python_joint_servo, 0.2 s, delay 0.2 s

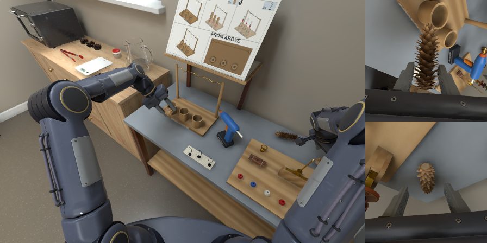R joints 3 33 -35 89 -39 44 -107, 450 -554 71, -2 -52 -86, 98 18 -13, 62. L joints 4 44 7 67 12 72 10, 581 115 136, -3 -59 -81, 22 -79 57, 40. Torso joints 391. Base. Camera 52 6 650, 67 6 -74, 9 -100 0
right.servo_j([0.044, 0.571, -0.614, 1.549, -0.679, 0.762, -1.867])
right.gripper.move(0.062)
left.servo_j([0.063, 0.763, 0.124, 1.162, 0.206, 1.251, 0.178])
left.gripper.move(0.040)
torso.move(0.391)
base.move(0.000, 0.000, 0.000)

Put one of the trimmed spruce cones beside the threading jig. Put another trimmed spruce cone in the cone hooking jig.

right.servo_j([-0.020, 0.617, -0.689, 1.588, -0.777, 0.715, -1.740])
left.servo_j([0.101, 0.849, 0.110, 0.947, 0.406, 1.404, 0.565])
left.gripper.move(0.030)
